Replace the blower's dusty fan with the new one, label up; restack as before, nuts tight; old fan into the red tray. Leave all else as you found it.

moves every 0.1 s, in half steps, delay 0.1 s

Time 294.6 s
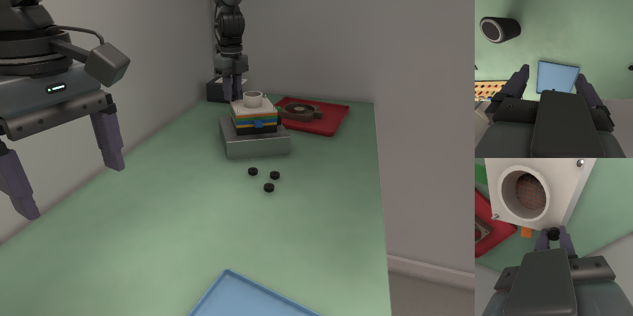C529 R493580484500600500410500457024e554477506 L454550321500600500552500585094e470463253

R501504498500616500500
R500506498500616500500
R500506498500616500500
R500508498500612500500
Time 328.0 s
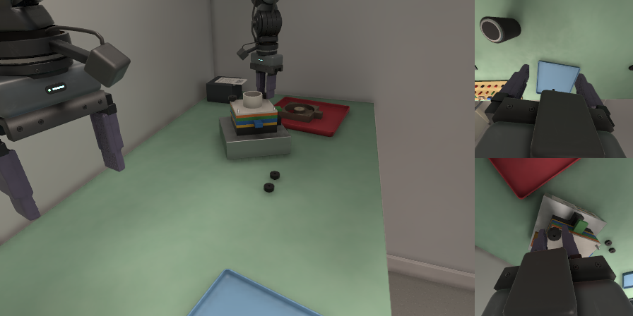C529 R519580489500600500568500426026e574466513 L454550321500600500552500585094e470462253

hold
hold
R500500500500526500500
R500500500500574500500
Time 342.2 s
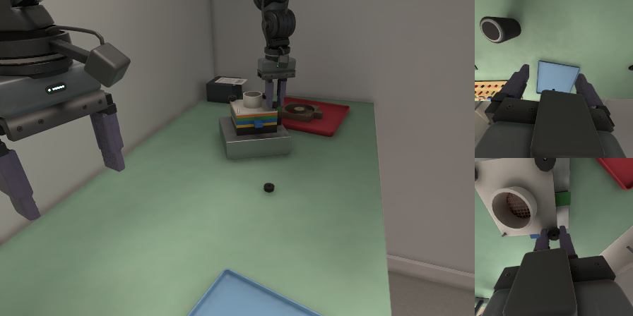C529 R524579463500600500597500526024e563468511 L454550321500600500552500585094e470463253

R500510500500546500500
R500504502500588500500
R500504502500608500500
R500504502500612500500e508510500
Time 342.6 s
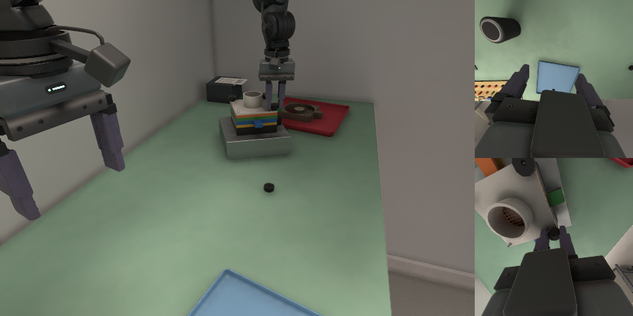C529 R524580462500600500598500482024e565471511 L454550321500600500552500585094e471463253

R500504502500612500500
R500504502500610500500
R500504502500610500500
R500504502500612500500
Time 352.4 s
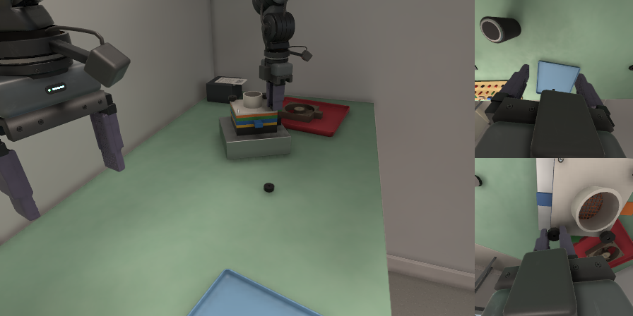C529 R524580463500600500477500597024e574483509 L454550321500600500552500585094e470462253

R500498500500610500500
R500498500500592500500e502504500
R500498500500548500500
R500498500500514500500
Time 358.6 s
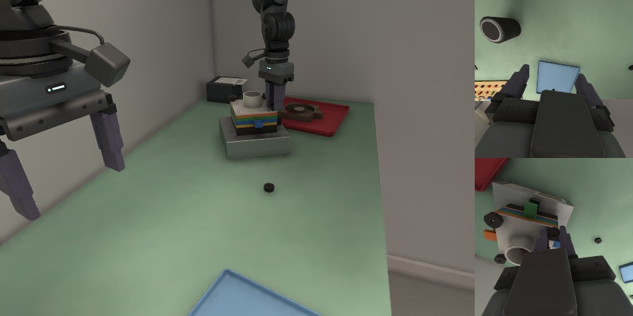C529 R524580463500600500541500409024e566473511 L454550321500600500552500585094e470462253

R500500500500612500500
R500500500500610500500e509506502
R500500500500612500500
R500500500500612500500
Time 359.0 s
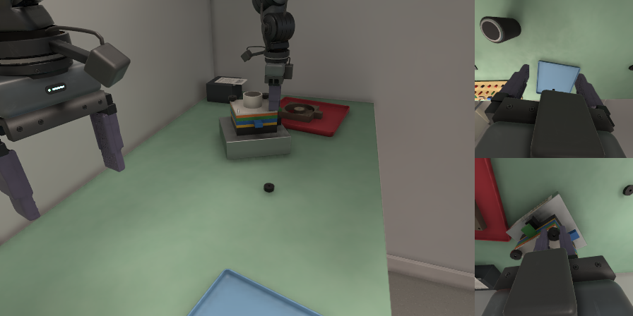C529 R524580463500600500458500409024e568476510 L454550321500600500552500585094e470462253

R500500500500612500500
R500498500500612500500
R500498500500612500500e506506501
R500498500500610500500
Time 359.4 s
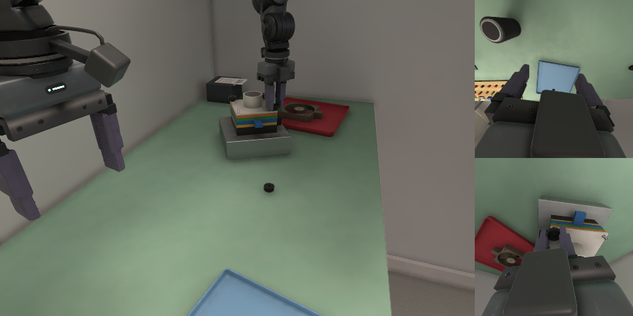C529 R524580463500600500401500483024e571479510 L454550321500600500552500585094e470462253

R500498500500610500500
R500498500500612500500
R500498500500612500500e506506499
R500498500500612500500
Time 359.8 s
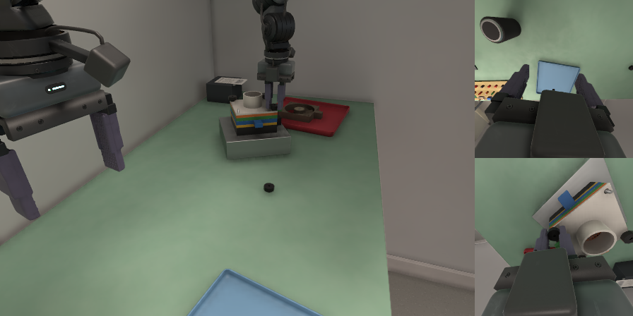C529 R524580463500600500416500555024e572481510 L454550321500600500552500585094e470462253

R500498500500610500500
R500498500500612500500e506508499
R500498500500612500500
R500498500500612500500
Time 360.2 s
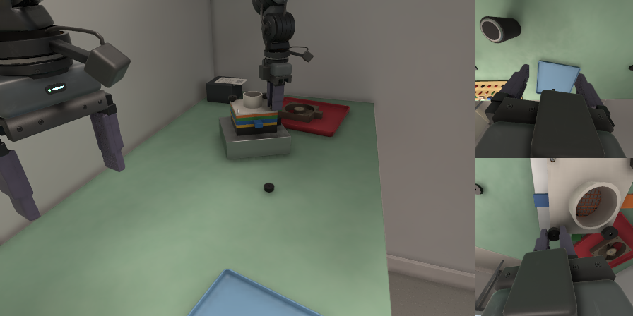C529 R524580463500600500487500599024e574483509 L454550321500600500552500585094e470462253

R500498500500612500500e504504499
R500498500500594500500
R500498500500550500500
hold
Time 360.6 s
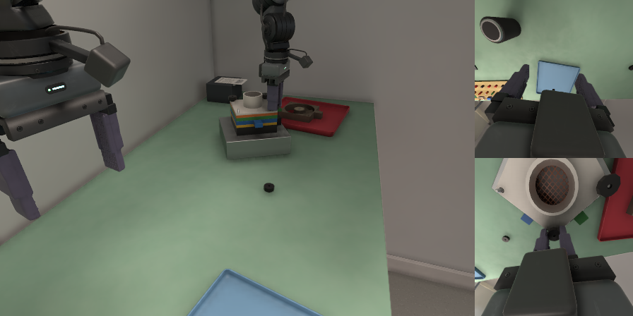C529 R524580463500600500549500587024e574484509 L454550321500600500552500585094e470462253

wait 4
R500496500
hold
hold
R500496500500500500510
R500496500500500500508
hold
hold
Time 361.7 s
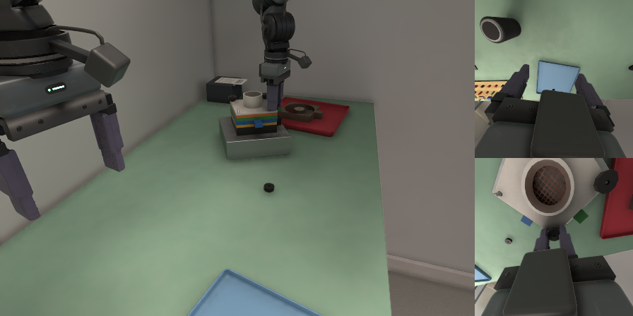C529 R524580462500600500549500587033e574484509 L454550321500600500552500585094e470462253

R500500502500482500500
R500502500500438500500
R500500500500404500500
R500500500500390500500e493488504
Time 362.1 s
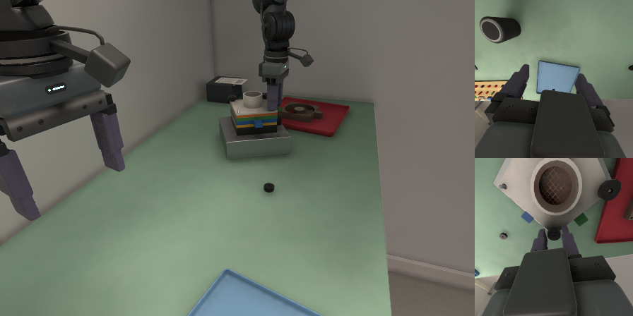C529 R524580463500600500510500600032e574484509 L454550321500600500552500585094e470462253

R500500500500388500500
R500500500500388500500
R500500500500388500500
R500500500500390500500e492490502
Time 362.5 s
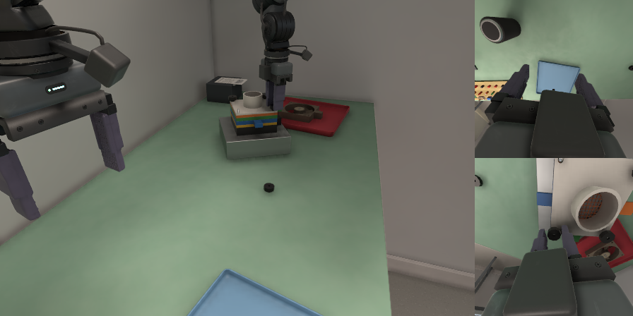C529 R524580463500600500431500572032e573482510 L454550321500600500552500585094e470462253

R500500500500390500500
R500500500500388500500
R500500500500388500500e493486504
R500500500500390500500
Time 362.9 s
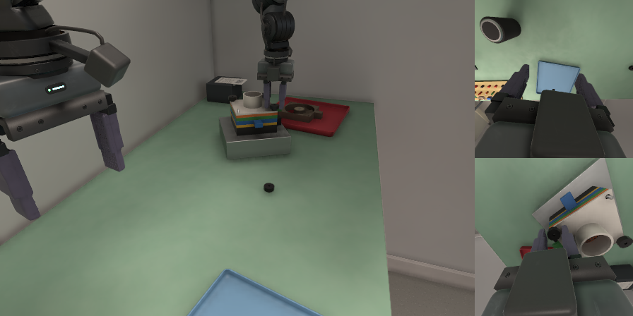C529 R524580463500600500400500506032e571479510 L454550321500600500552500585094e470462253

R498500500500388502500
R500500500500388502500
R502498501500388500500e492486502
R500500500500390500500
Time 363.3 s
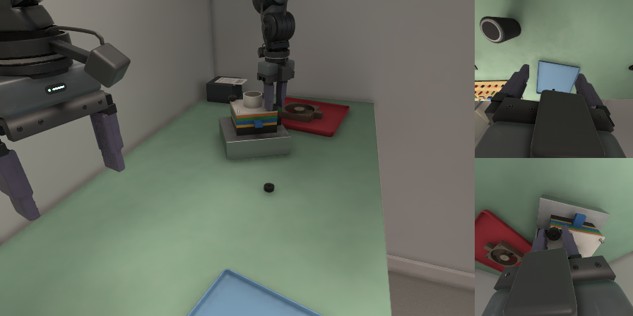C529 R524580463500600500430500428032e570477510 L454550321500600500552500585094e470462253

R498500500500390500500
R502500500500388500500e488484501
R500500500500388500500
R500500500500388500500
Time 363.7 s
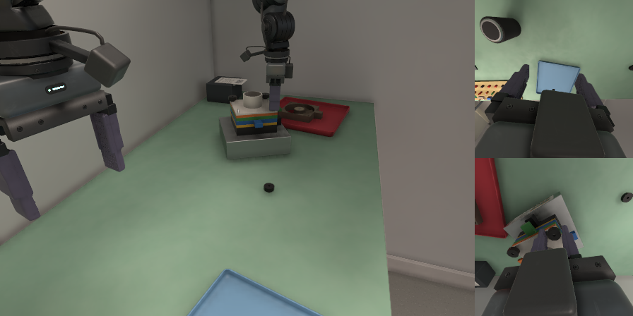C529 R524580463500600500519500402032e567474511 L454550321500600500552500585094e470462253

R500500500500388500500
R500500500500390500500
R500500500500406500500
R500500500500450500500e494490501
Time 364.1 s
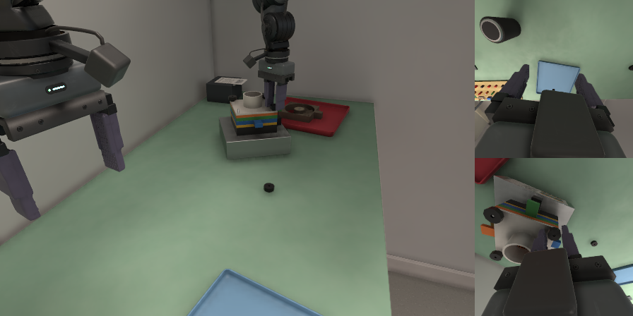C529 R524580463500600500580500439032e566472511 L454550321500600500552500585094e470462253

R500500500500486500500
hold
hold
hold
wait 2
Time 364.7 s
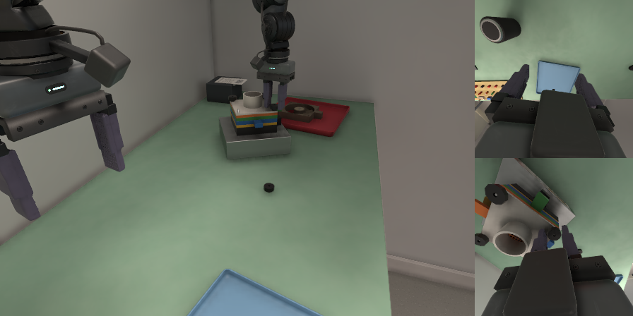C529 R524580463500600500587500451032e565471511 L454550321500600500552500585094e470462253

R500502500
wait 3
R500500500500500500468
hold
hold
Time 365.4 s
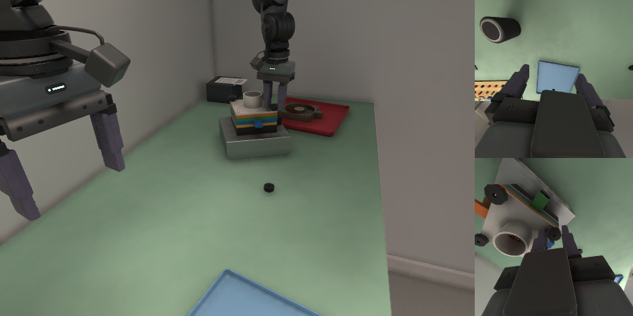C529 R524580463500600500587500451024e565471511 L454550321500600500552500585094e470462253

hold
hold
hold
R500500500500518500500
R500500500500564500500
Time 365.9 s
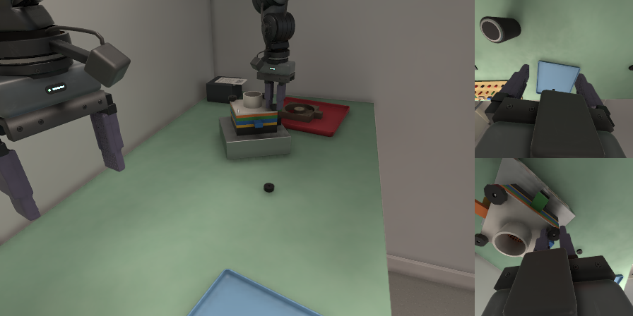C529 R524580463500600500586500449024e565472511 L454550321500600500552500585094e470462253

R500500500500602500500
R500498500500614500500e510512500
R500498500500618500500
R500498500500618500500
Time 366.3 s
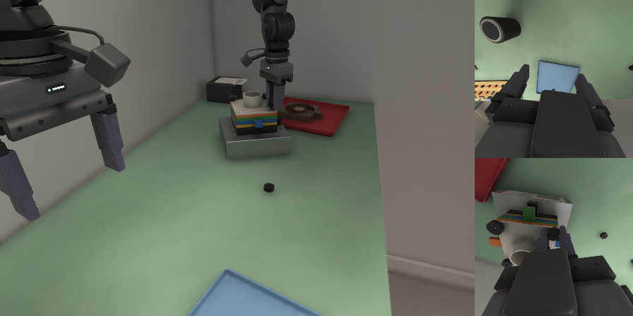C529 R524580463500600500528500404024e568475511 L454550321500600500552500585094e470462253

R500498500500616500500e508508500
R500498500500616500500
R500500500500616500500
R500500500500616500500e508508500
